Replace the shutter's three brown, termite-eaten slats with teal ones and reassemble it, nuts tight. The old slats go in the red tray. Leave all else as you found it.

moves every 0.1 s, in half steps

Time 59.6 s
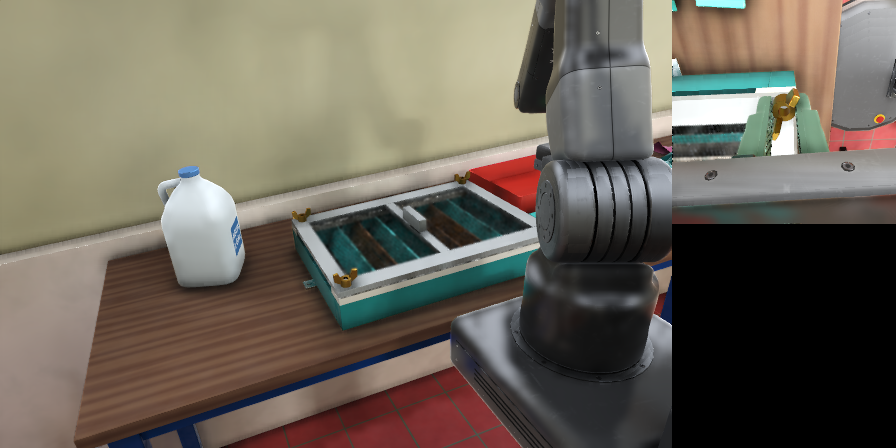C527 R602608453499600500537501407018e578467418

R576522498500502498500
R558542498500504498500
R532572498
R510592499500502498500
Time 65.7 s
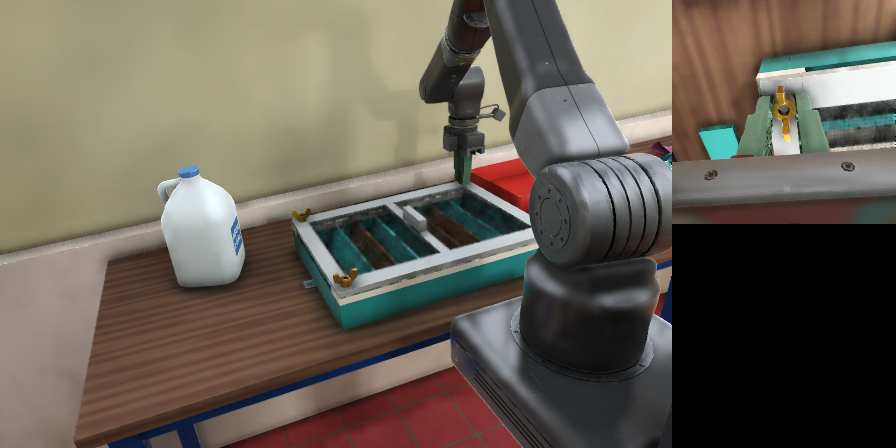C527 R570614520500600500529500404018e561493452

hold
hold
hold
hold
hold
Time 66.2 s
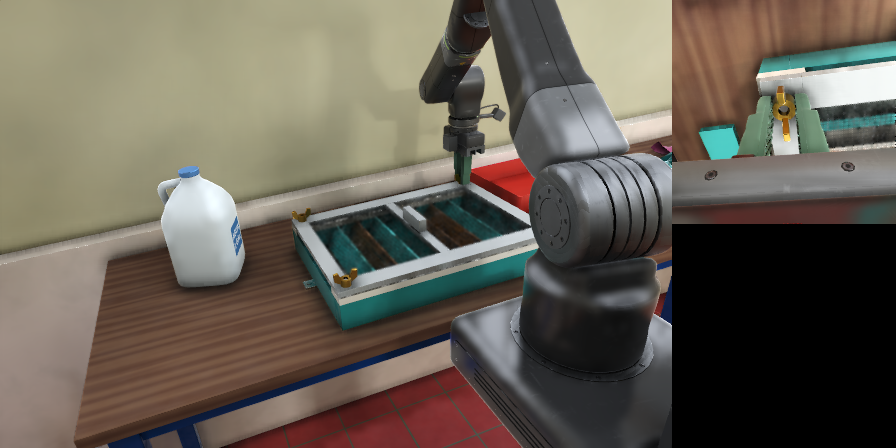C527 R570614520500600500529500404018e561493452

R500500498500452500500
R500500498500406500500
R500500498500392500500
R500500498500390500500
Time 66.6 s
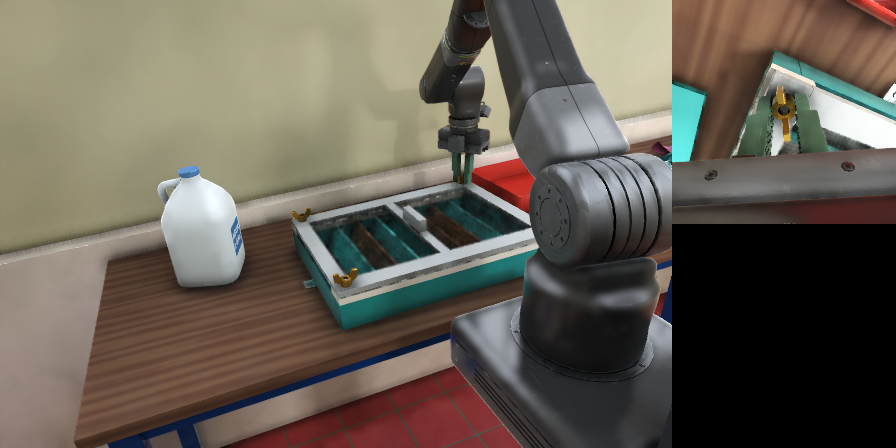C527 R570614519500600500581500442018e561493452

R500500498500390500500
R500500498500398500534
R500500498500436500500
hold
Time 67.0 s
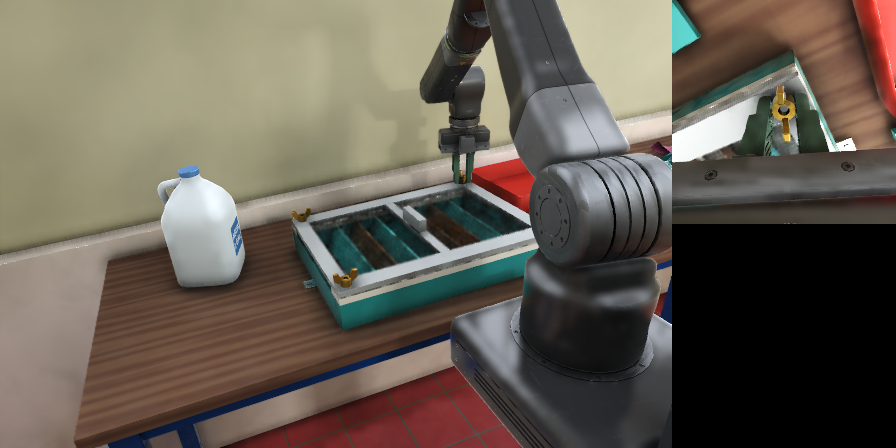C527 R570614519500600500600500498018e561493452

R500500498500496500500
hold
R500500500
hold
hold
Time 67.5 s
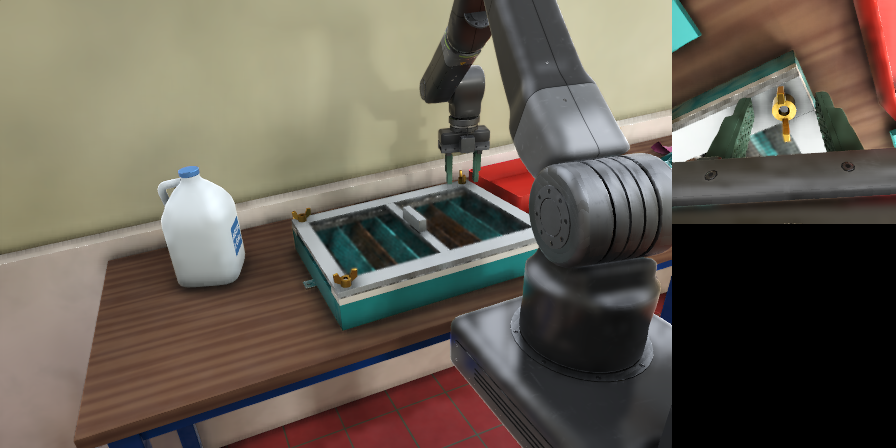C527 R570614520500600500600500498052e561493452

hold
R516498479500488500500
R531498462500476500500
R540498473500472500500
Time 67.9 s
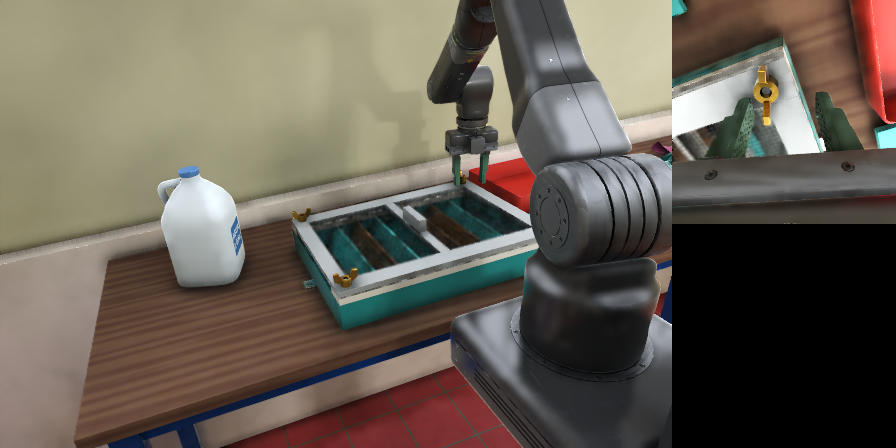C527 R574614515500600500600500510052e563490450

R540498495500470500500
R541500513500470500500
R536500527500472500500
R519500542500472500500
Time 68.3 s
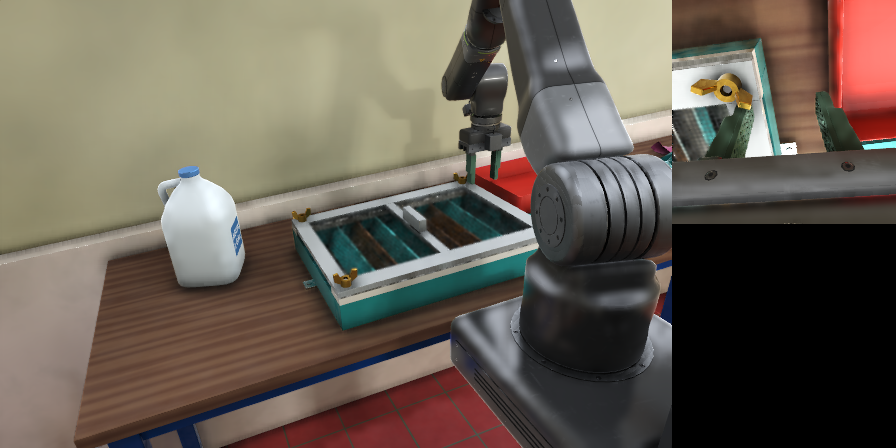C527 R582614519500600500595500532052e568492452

R498500554500470500500
R478500555500470500500
R464500548500472498500
R456500525502472498500
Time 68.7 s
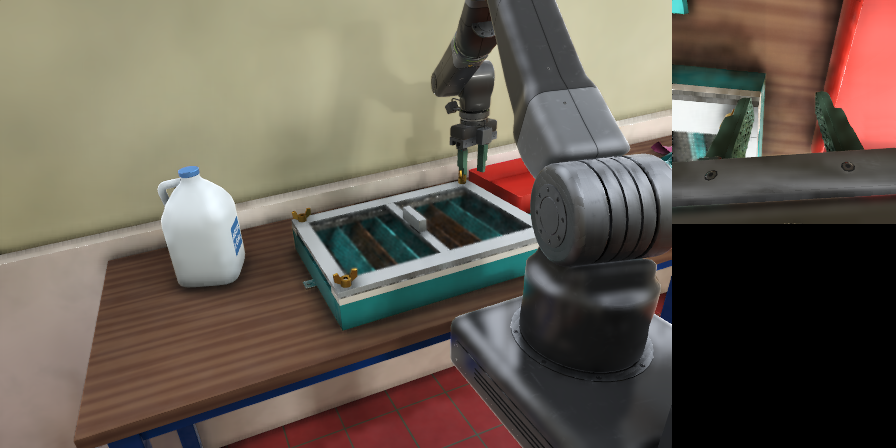C527 R577614530500600499585500552052e566498457

R454500501502472500500
R457498481502472502500
R468498470500472500500
R491498461500472500500
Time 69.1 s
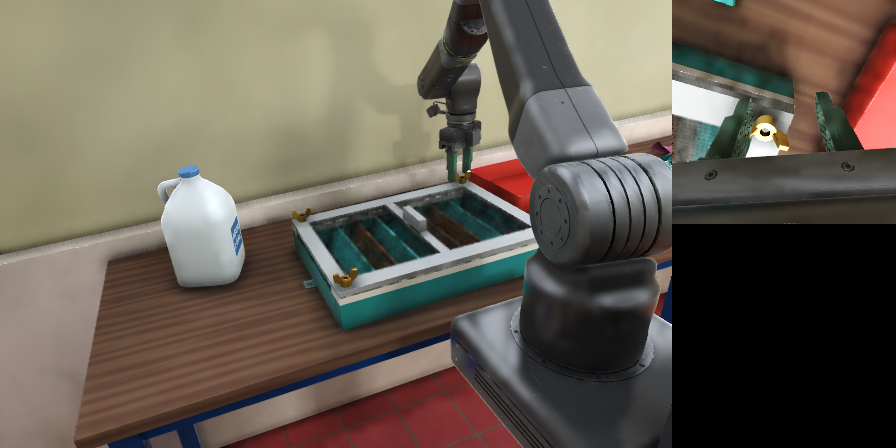C527 R569614525500600500572500570052e561496455

R513500461500470500500
R532500468500470500500
R542500479500472500500
R538500503500472500500
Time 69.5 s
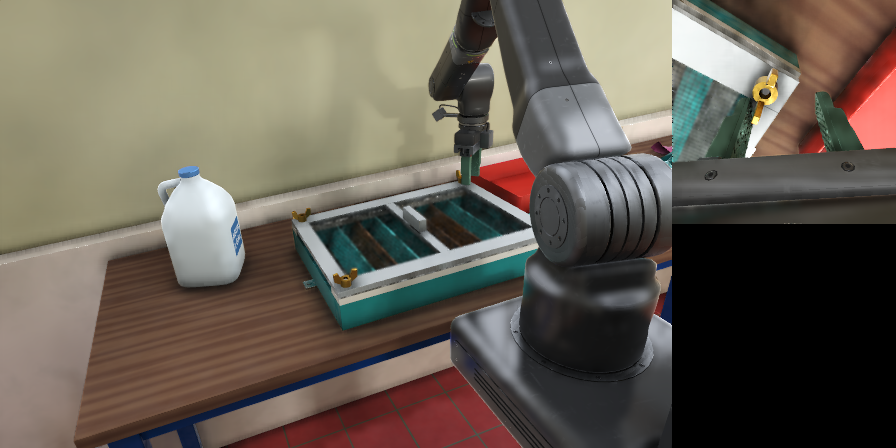C527 R576613520500600500555500584052e564493452

R528500526500472500500
R515500541500470500500
R503500544500470500500
R477500540500472500500
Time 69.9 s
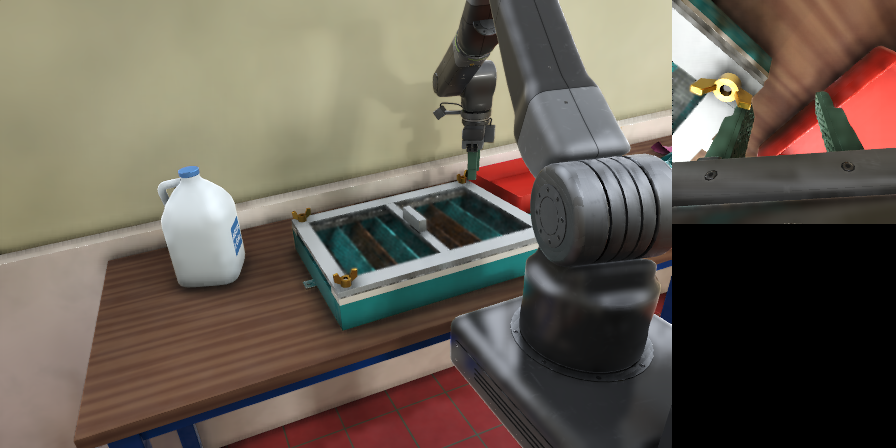C527 R578614529500600500534500594052e566497456

R453500533500472500500
R441498518500472500500
R440500500502472500500
R453500479502472500500
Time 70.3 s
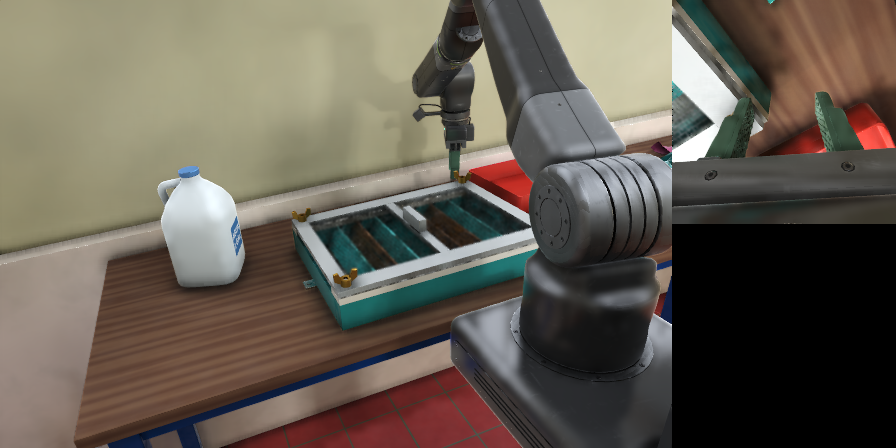C527 R566613531500600500513500599052e560500458

R471500462500470500500
R489498455500470500500
R503498456500472500500
R522498470500472502500
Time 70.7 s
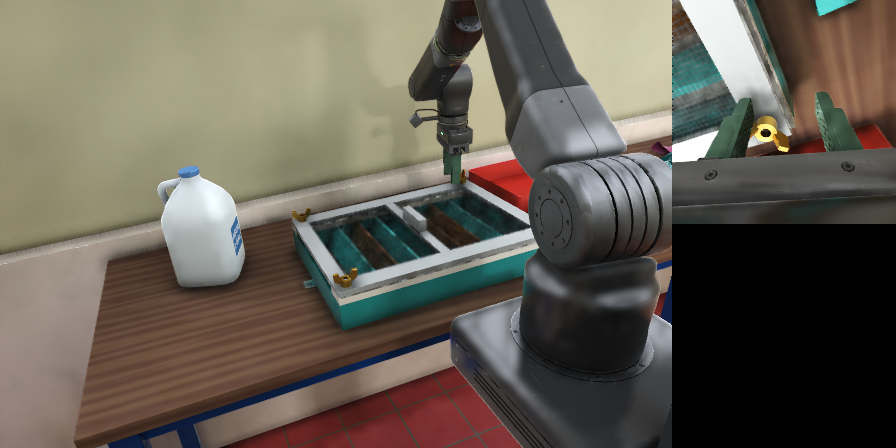C527 R564613523500600500490500600052e558495453

R539500487500472502500
R546500505500472500500
R539500513500472498500
R509502493500482500500
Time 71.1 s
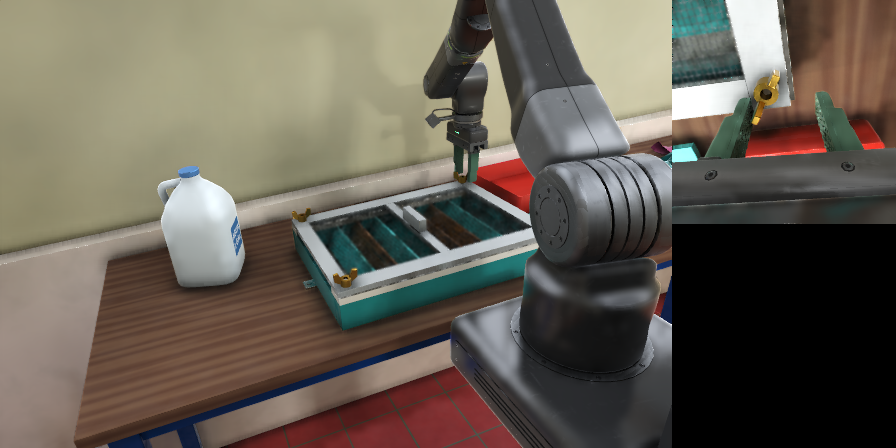C527 R573613524500600500470500595052e563494454

R480502470500502500500
R480500474500544500500
R493500489500582500500
R500502498500600500500
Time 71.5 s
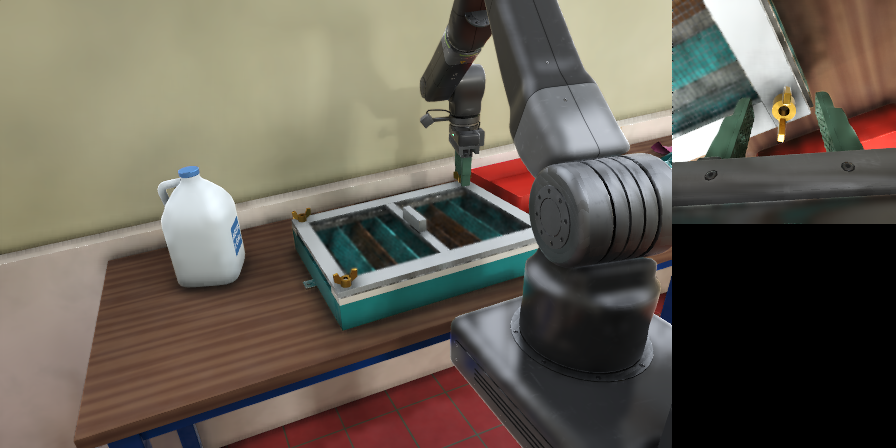C527 R570613520500600500511500599052e561492452

R500500498500604500500
R500500498500604500500
R500500498500604500500
R500500498500604500500
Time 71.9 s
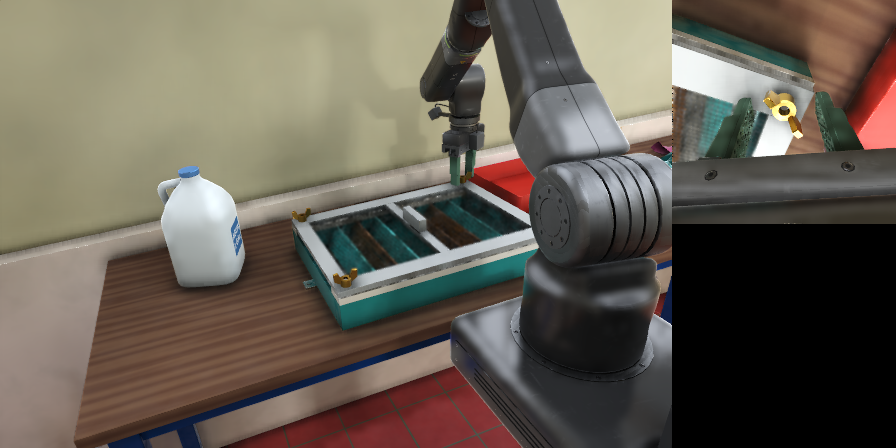C527 R570613519500600500578500562052e561492452

R500500498500602500500
R500500498500602500500
R500500500500604500500
R500500500500604500500
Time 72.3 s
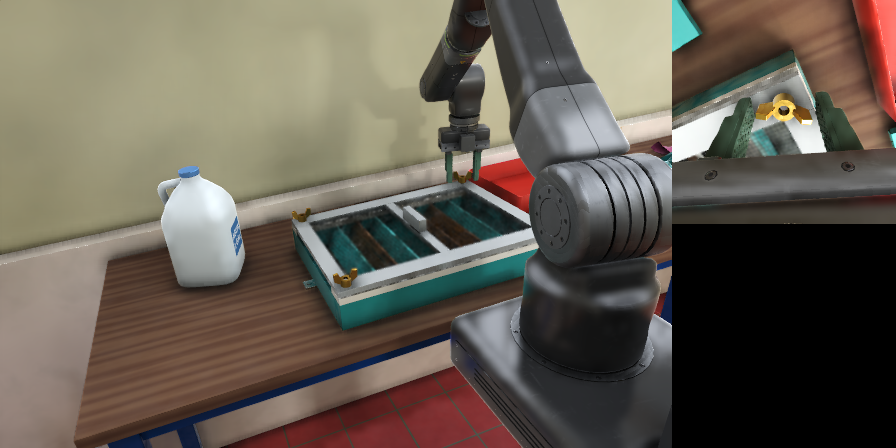C527 R570613520500600500599500489052e561492452

R498500498500604500500
R498500498500604500500
R500500498500602500500
R502502498500602500500
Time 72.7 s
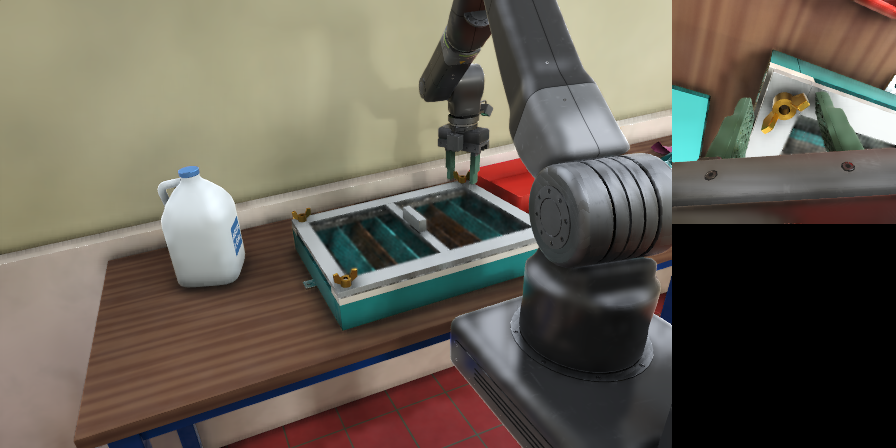C527 R569613519500600500563500422052e561492452

R500500498500596500500
R500500500500560500500
R500500500502522500500
hold
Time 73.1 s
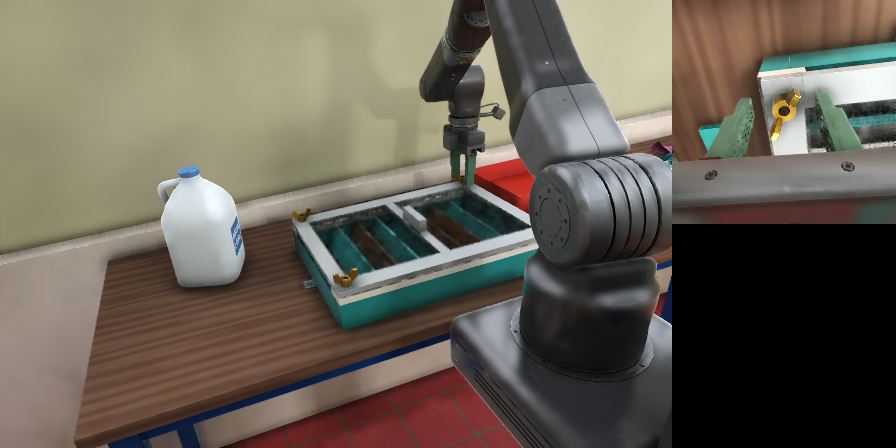C527 R570614520500600500530500405052e561492452

R500500498500498500460
R500500498500498500460
R500500498500500500460
hold
